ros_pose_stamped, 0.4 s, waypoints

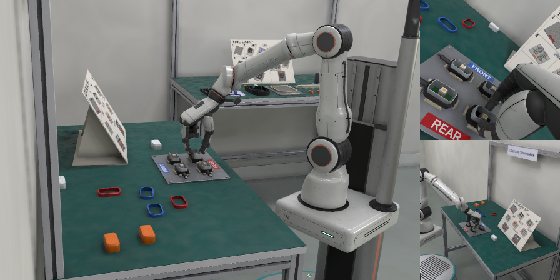R 245 -441 847, -2 0 -100, 90 -44 -2, 12, tips 21 42 177, 22 87 178, 10 64 89, -14 61 79, -31 60 72. Base. Camera 1451 838 1459, -67 -67 -31, -72 70 4
pose: {position: {x: 0.2449, y: -0.4413, z: 0.8472}, orientation: {x: -0.849, y: -0.529, z: 0.006, w: 0.006}}
gripper: {position: 0.0123}
thumb: {thumb_x: 0.0214, thumb_y: 0.0421, thumb_z: 0.1766}
index: {index_x: 0.0218, index_y: 0.0871, index_z: 0.1782}
middle: {middle_x: 0.0096, middle_y: 0.0642, middle_z: 0.0892}
ring: {ring_x: -0.0143, ring_y: 0.0612, ring_z: 0.0795}
little: {little_x: -0.0310, little_y: 0.0596, little_z: 0.0721}
base: {forward: 0.0000, left: 0.0000, turn_left: 0.000}

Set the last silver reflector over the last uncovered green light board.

pose: {position: {x: 0.2448, y: -0.4410, z: 0.8401}, orientation: {x: -0.850, y: -0.526, z: 0.006, w: 0.007}}
gripper: {position: 0.0000}
thumb: {thumb_x: 0.0215, thumb_y: 0.0503, thumb_z: 0.1749}
index: {index_x: 0.0229, index_y: 0.0793, index_z: 0.1761}
middle: {middle_x: 0.0095, middle_y: 0.0633, middle_z: 0.0898}
ring: {ring_x: -0.0145, ring_y: 0.0616, ring_z: 0.0791}
little: {little_x: -0.0304, little_y: 0.0595, little_z: 0.0722}
base: {forward: 0.0000, left: -0.0002, turn_left: 0.000}
